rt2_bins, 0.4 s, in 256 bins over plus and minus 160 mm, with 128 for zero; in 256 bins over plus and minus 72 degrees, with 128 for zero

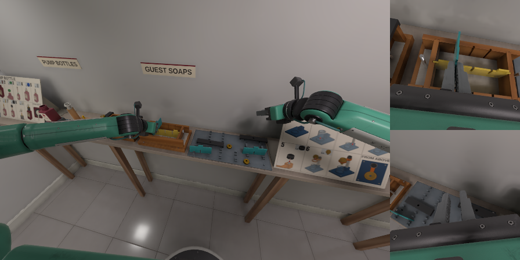R 636 -244 1043, 75 35 -57, 42 -91 0, 18. L 660 265 913, 76 -11 -64, -15 -99 0, 3. Base. Camera 139 7 1350, 76 6 -65, 8 -100 0

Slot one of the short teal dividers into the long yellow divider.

0 128 128 128 128 128 128 214 128 128 117 128 128 128 255 128 128 128
